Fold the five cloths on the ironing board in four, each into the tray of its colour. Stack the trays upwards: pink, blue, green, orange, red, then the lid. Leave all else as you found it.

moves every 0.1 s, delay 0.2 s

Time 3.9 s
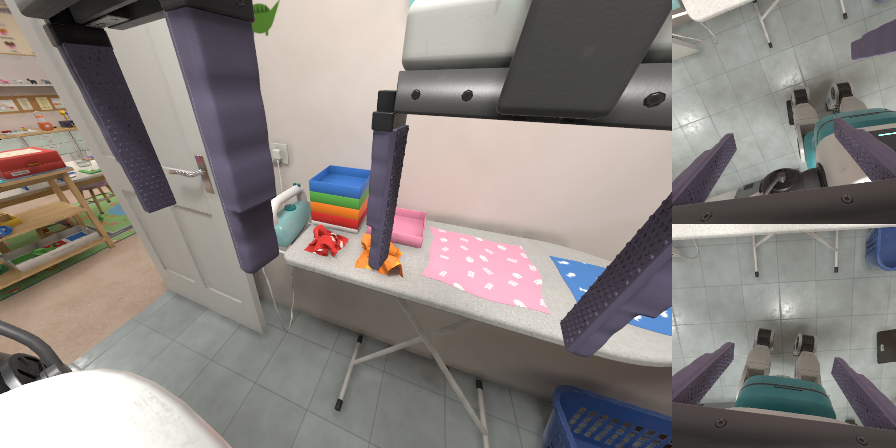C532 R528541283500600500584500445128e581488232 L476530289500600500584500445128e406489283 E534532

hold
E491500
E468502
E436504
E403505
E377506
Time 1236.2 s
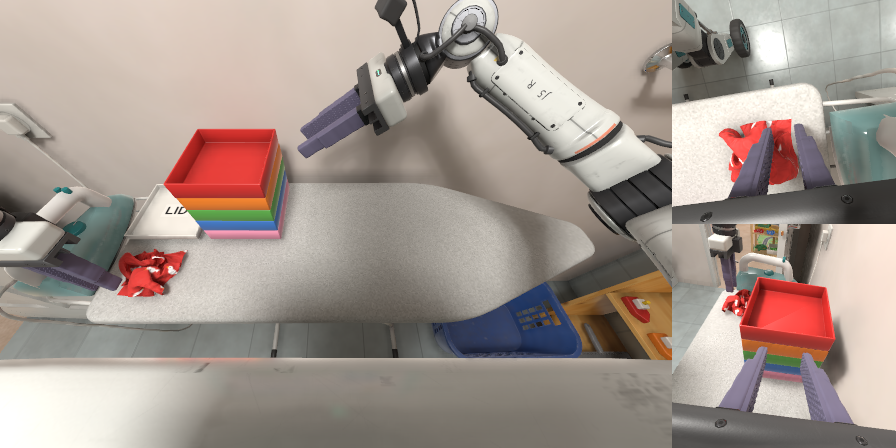C555 R488568339418558499500500600044e597557295 L393611287504600500400504501029e366547216 E500555

L501504501500503500500
L501508502500505500500
L501510502500505499500
L502511502501506499500
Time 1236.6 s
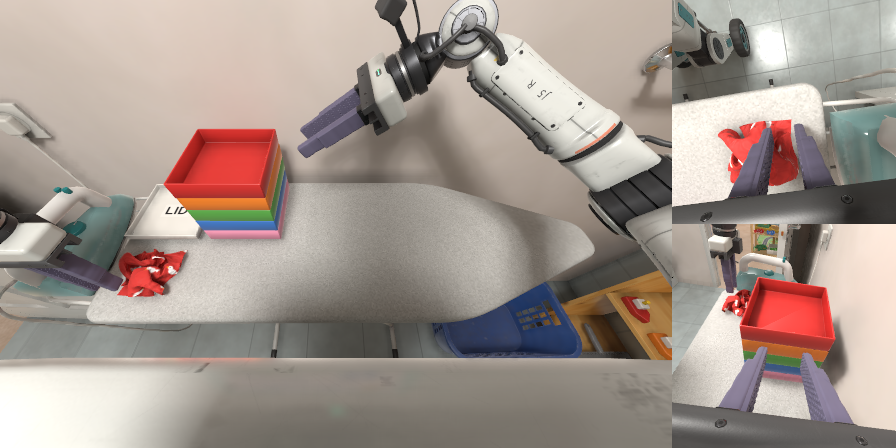C555 R488568339418558499500500600044e597557295 L393613287504600499400504505029e366547217 E500555

L502512501501505500500
L501512500500504500500
L500511500
L500510500
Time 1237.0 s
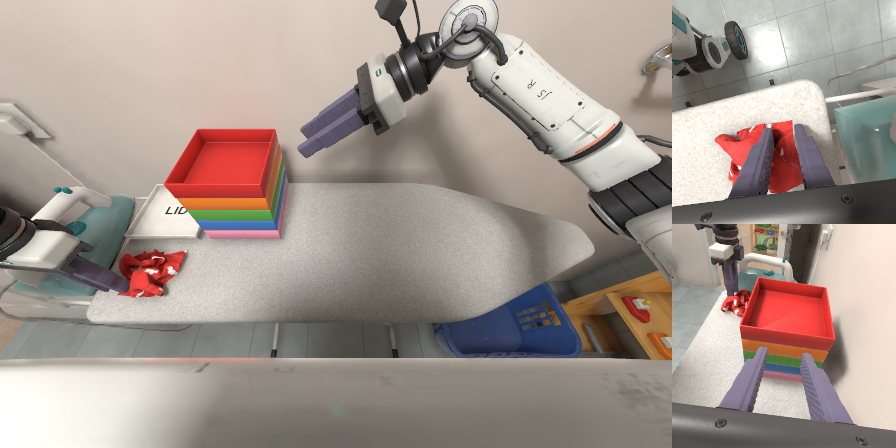C555 R488568339418558499500500600044e597557295 L394618288505600500401505512029e366546217 E500555

hold
hold
hold
L500501500
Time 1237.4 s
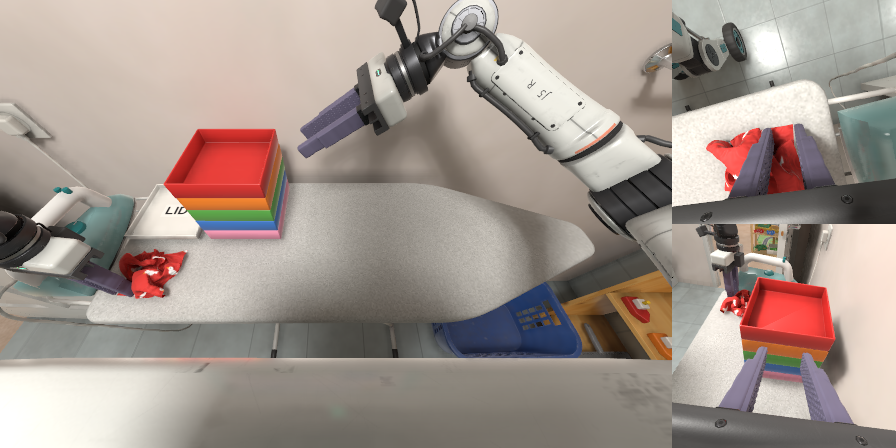C555 R488568339418558499500500600044e597557295 L394621288505600499401505512029e366546217 E500555

L500503500
L500504500
L500505500
hold
hold
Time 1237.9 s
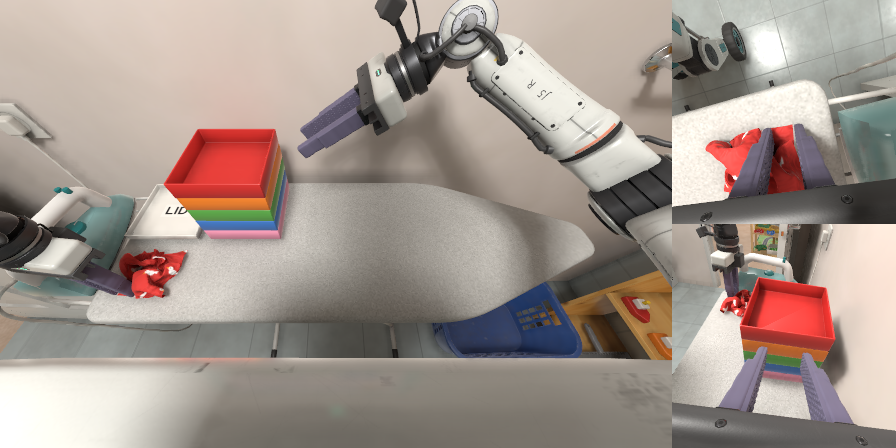C555 R488568339418558499500500600044e597557295 L394621288504600500401504512029e366546218 E500555

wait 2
L500504500500500499496
L501504500
L503504500500500499490
L504503500500500499490
L504503500500500498490
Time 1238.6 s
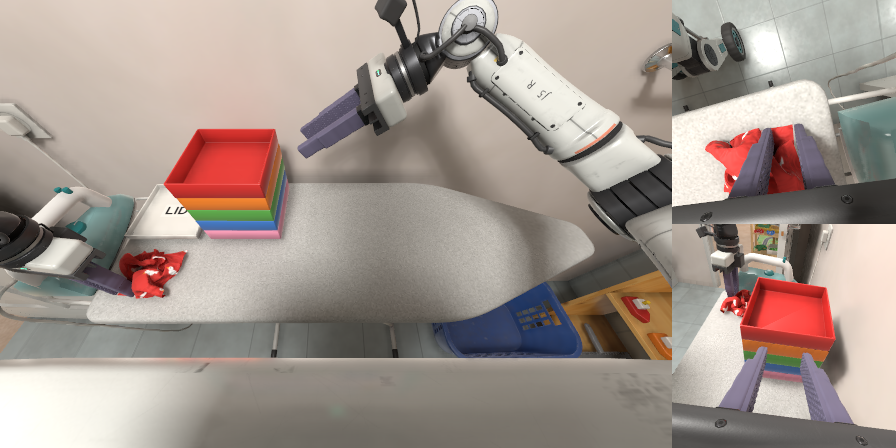C555 R488568339418558499500500600044e597557295 L394621288504600500401504512029e366546218 E500555

L505503500
L506503499
L504503499500500499490
L503503499500500499492
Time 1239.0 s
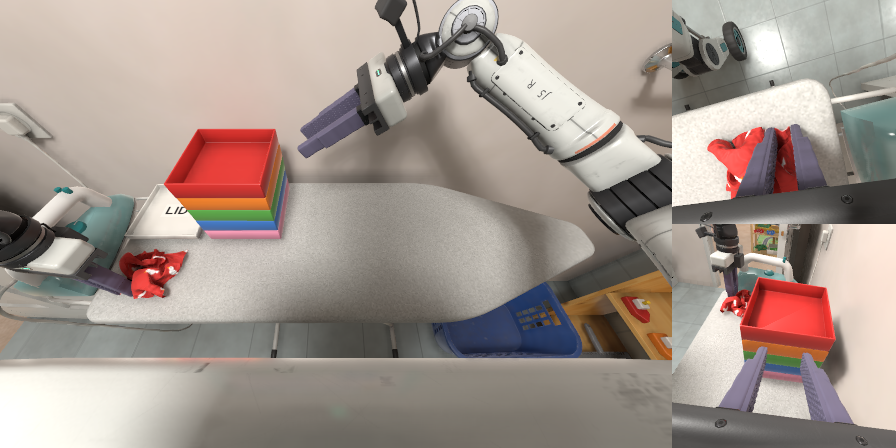C555 R488568339418558499500500600044e597557295 L395621288505600500401505512019e366546218 E500555

hold
hold
hold
L499503500500500499503
hold
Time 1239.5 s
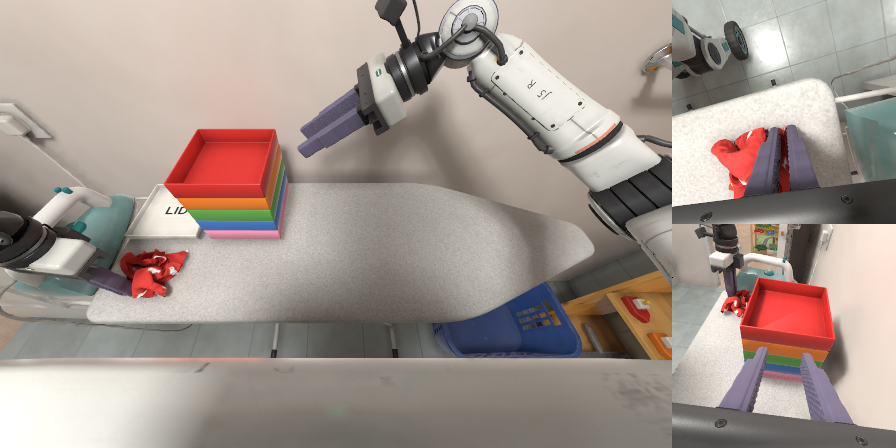C555 R488568339418558499500500600044e597557295 L396621288505600500401505512011e366546218 E500555

hold
L501500500500500500497
L501500499500500500494
L501500499
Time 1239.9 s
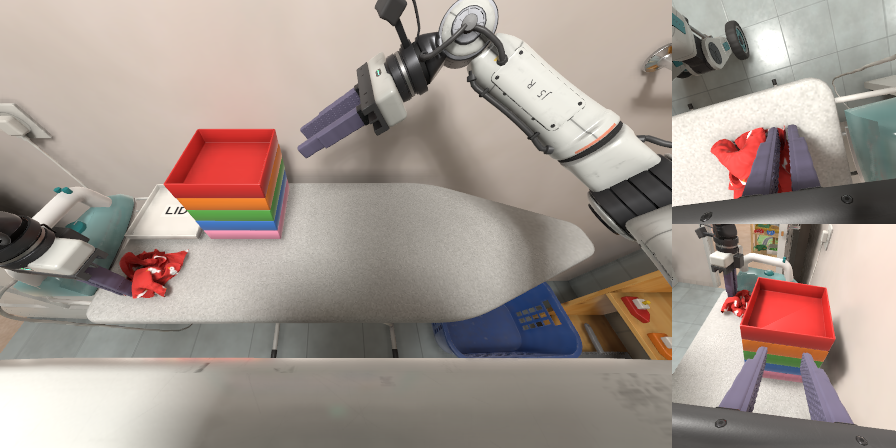C555 R488568339418558499500500600044e597557295 L396621288506600500401506512012e366546218 E500555

L501500500500500500494
L501500500
L501500500
hold
